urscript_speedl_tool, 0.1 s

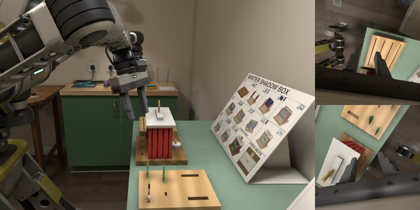R -53 221 660, 26 96 -9, -66 11 -74, 48. L -98 220 1057, 0 100 0, 100 0 8, 34. Base. Camera 409, 1 29 96, 100 -2 0

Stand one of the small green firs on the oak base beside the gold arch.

speedl(in_tool([0.051, 0.051, 0.047, 0.16, 0.14, -0.65]), a=5) # right
rq_move(145) # right
speedl(in_tool([0.000, 0.000, 0.000, 0.00, 0.00, 0.00]), a=5) # left
rq_move(176) # left
set_base([0.000, 0.000, 0.00])
